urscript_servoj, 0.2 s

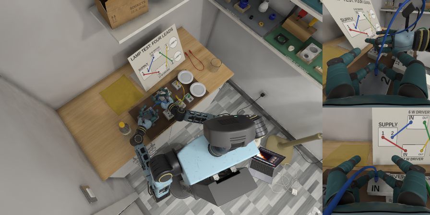R joints 17 9 -58 96 -42 -45 153, 531 72 111, 92 32 -25, 33 -94 2, 66, tips 19 -41 131, 19 41 131, -19 9 127, -19 -9 127. L joints -26 9 9 124 78 -51 24, 436 157 128, 70 -67 -22, -69 -73 3, 66, tips 19 41 131, 19 -41 131, -19 -9 126, -19 9 126. Torso joints 825. Base. Camera 35 256 1260, 33 -14 -94, -39 -92 0
servoj([0.2917, 0.1546, -1.0135, 1.6737, -0.7402, -0.7860, 2.6704]) # right
rq_move(104) # right
set_thumb([0.019, -0.041, 0.131]) # right
set_index([0.019, 0.041, 0.131]) # right
set_middle([-0.019, 0.009, 0.127]) # right
set_ring([-0.019, -0.009, 0.127]) # right
servoj([-0.4579, 0.1633, 0.1652, 2.1600, 1.3682, -0.8853, 0.4190]) # left
rq_move(105) # left
set_thumb([0.019, 0.041, 0.131]) # left
set_index([0.019, -0.041, 0.131]) # left
set_middle([-0.019, -0.009, 0.126]) # left
set_ring([-0.019, 0.009, 0.126]) # left
set_torso([0.825])
set_base([0.000, 0.000, 0.0000])

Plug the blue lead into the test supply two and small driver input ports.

servoj([0.2916, 0.1467, -1.0120, 1.6521, -0.7541, -0.7733, 2.6832]) # right
set_thumb([0.019, -0.041, 0.130]) # right
set_middle([-0.019, -0.005, 0.119]) # right
set_ring([-0.019, 0.005, 0.119]) # right
servoj([-0.4538, 0.1583, 0.1559, 2.1442, 1.3674, -0.8786, 0.4046]) # left
set_middle([-0.019, 0.005, 0.119]) # left
set_ring([-0.019, -0.004, 0.119]) # left
set_base([0.000, 0.000, 0.0002])
